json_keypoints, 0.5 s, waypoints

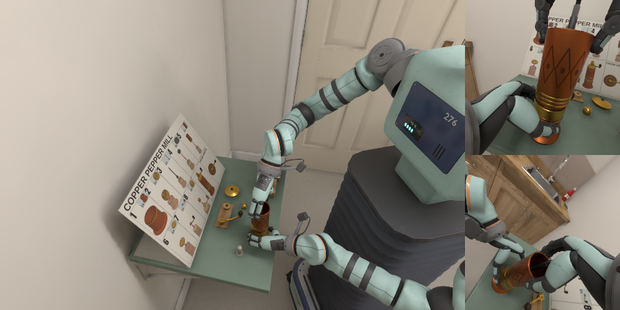R 446 -44 1010, 1 -2 -100, 69 72 -1, 47, tips 13 10 105, 19 70 105, 5 70 105. L 445 -38 889, 14 -81 -58, -99 -17 0, 47, tips 13 -10 105, 19 -70 105, 5 -70 105. Base. Camera 595 397 1686, -12 -70 -70, -98 20 -3
{"right": {"points": [444.3, -41.2, 1129.9, 422.2, -67.8, 1010.2, 468.9, -19.2, 1009.7], "thumb": [12.9, 10.2, 104.5], "index": [19.4, 70.0, 105.3], "middle": [5.5, 70.5, 105.3]}, "left": {"points": [428.8, 58.4, 957.8, 412.7, -43.9, 888.5, 478.3, -32.7, 888.8], "thumb": [12.7, -10.3, 104.7], "index": [19.1, -69.5, 105.2], "middle": [5.2, -69.6, 105.0]}, "base": [0.0, 0.0, 0.000]}

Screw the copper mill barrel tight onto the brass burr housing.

{"right": {"points": [445.2, -41.0, 1129.9, 418.3, -38.6, 1010.2, 468.9, -47.8, 1009.7], "thumb": [13.4, 24.7, 102.5], "index": [18.2, 60.8, 104.4], "middle": [6.3, 63.0, 104.4]}, "left": {"points": [428.3, 58.8, 957.1, 420.4, -42.6, 888.4, 471.4, -33.3, 888.4], "thumb": [15.7, -46.2, 94.0], "index": [17.6, -48.7, 101.3], "middle": [4.9, -51.4, 100.1]}, "base": [0.5, -0.1, 0.000]}
